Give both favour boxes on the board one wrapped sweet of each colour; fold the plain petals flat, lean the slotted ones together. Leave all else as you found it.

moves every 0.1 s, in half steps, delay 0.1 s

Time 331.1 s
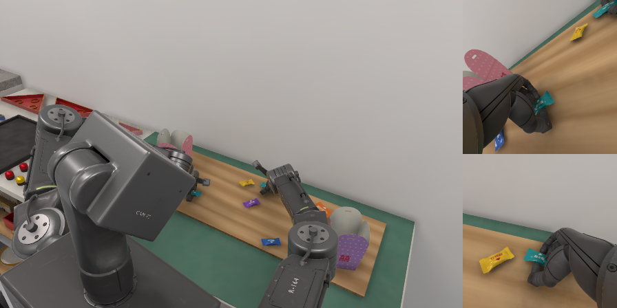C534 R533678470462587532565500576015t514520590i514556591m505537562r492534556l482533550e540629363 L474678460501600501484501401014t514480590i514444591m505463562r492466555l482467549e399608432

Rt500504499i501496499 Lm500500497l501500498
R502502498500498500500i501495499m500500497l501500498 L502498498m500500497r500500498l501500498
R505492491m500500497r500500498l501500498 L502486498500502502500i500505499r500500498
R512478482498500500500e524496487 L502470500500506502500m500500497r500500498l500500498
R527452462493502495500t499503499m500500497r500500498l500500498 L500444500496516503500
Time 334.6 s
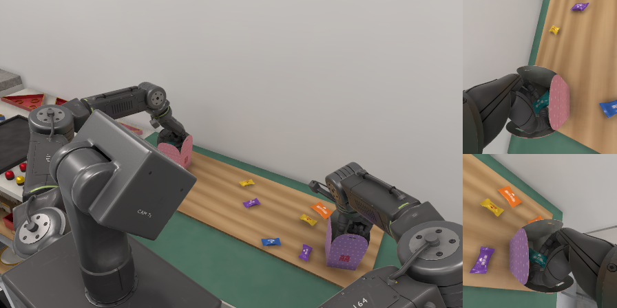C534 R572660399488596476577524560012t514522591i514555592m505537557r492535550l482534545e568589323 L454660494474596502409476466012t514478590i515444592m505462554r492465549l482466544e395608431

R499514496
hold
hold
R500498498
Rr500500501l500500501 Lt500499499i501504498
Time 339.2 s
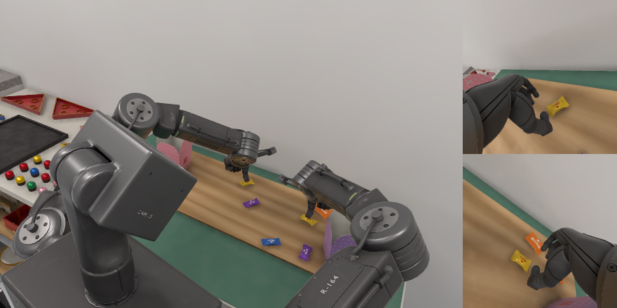C534 R561667432501600501566499575021t514517590i514562591m505537562r492534555l482533550e560598343 L513667472516598507537501407020t514484591i514439592m505463562r492467556l482467550e445597428

R491552505 L517548508
R494536503 L513534504
R496520501 L506518499
hold
hold
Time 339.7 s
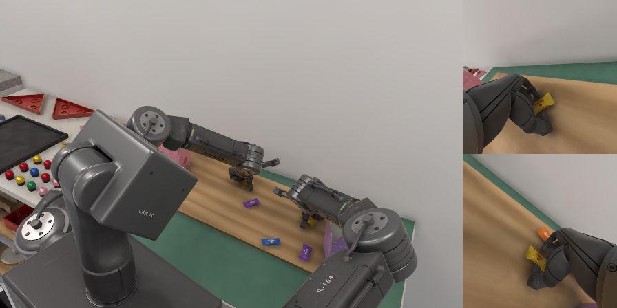C534 R560677434501600501566499575021t514517590i514562591m505537562r492534555l482533550e559605346 L516678474516599507536501407020t514484591i514439592m505463562r492467556l482467550e451604428

hold
hold
hold
L498498500
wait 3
R498500498t500503500i500497500 L498500498t500497500i500503500
R498502498t501505500i501495500 L498502498t501495500i501505500
R498504498 L498504498i501505500
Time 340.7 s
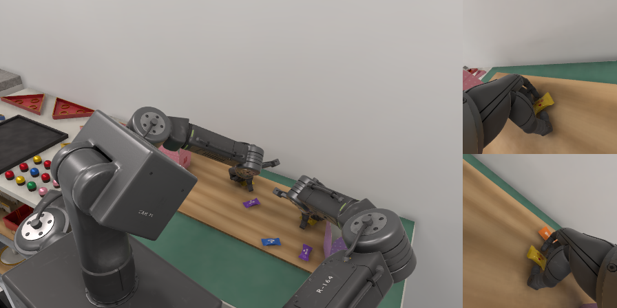C534 R560678434501600501566499576019t514518590i514561591m505537562r492534555l482533550e559605347 L516678474516598507536501407018t514483591i514440592m505463562r492467556l482467550e450605428

R500504498i501495500 L500504498i501505500
Rt500502500i500495500 L500504498t500497500i500505500
Rt500499500i500497500 Lt499500500i500501500
Lt500499499i500503498m500500499r500500499
Rt500502499i501497499m500500497r500500498l501500498 Lt500497499i501504498m500500497r500500497l500500498
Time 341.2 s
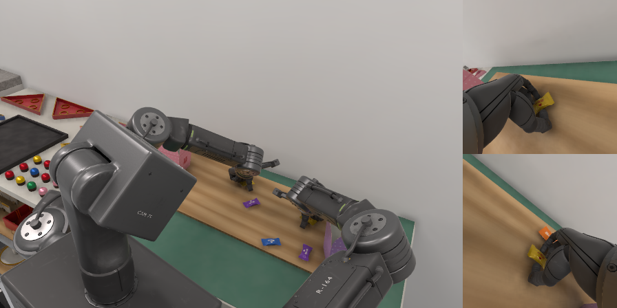C534 R560678434501600501566498576014t514521590i514557591m505537562r492534555l482533550e559605347 L516678474516598507536501407014t514480590i514444592m505463562r492467556l482467550e451605428

Ll501500498
R497500496t500504499i501496499r500500497 L498500498t501496500i501505499m500500497
R497486496500496500500m500500497l500500498e498490498 L496488499500502500500m500500497r500500498l501500498e489504506
R500470498498492500500i500495499r500500498e501482492 L492470499502506500500t500497499r500500498
R499446496496480501500t500504499m500500497r500500498l500500498e506474485 L486444498502518502500m500500497r500500498l500500498
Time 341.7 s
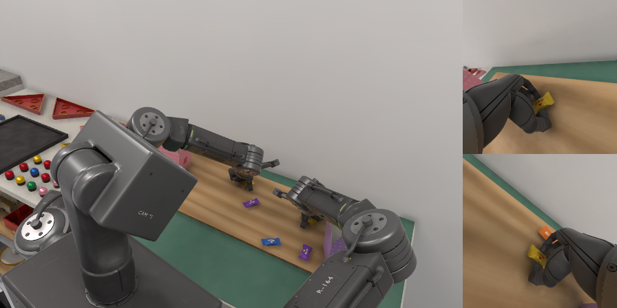C534 R560677434501600501565499576013t514522590i515556591m505537558r492534552l482533547e559605346 L516677474516599507535501406012t515479591i515445592m505463558r492467552l483467547e450605429

R501432494494468501500m500500497r500500498l500501498e513476476 L479422497503530506500t499498499i500504499r500500498
R503426492492460501500e516478470 L473412498505540507500t499499499i500503499r500499499l500499499
R505426491492456501500e516484472 L468414500505544507500t500499499
R505428489492454501500t500503499r500501498l500501499 L462418503505546507500m500500501
R504430485492454501500 L458422506505546507500i501504498e415484510
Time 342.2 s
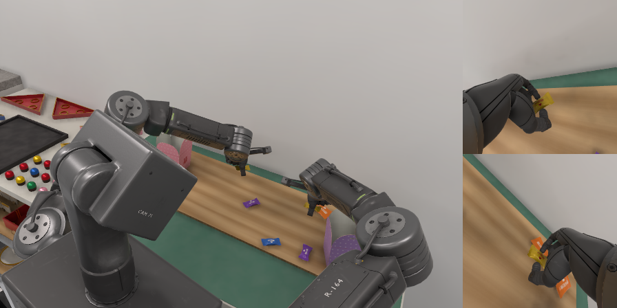C534 R560663433500600496544503590012t514522590i514556592m505537555r492534550l482534545e562599341 L511661474514599506511505401012t514479591i514444592m505463556r492466550l482466545e439596430

R507432481492454499500 L453424510507544507500e410494508
R509434477492454499500 L447430513507544507500e410496504
R510436472492454499500 L440436518507544505500
R514438468492454499500 L436442519507546505500
R517442463492454497500 L431450524509544505500
